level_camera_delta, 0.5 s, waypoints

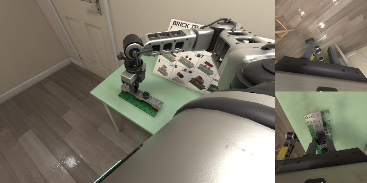R -14 385 314, 0 100 0, 56 0 83, 30. L -463 288 -126, 0 100 0, -15 0 99, 46. Base. Head -37 53. Camera 459, 0 80 61, 100 0 0

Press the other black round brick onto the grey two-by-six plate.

R500513500500500500470 L500500500500500500500 B500500500
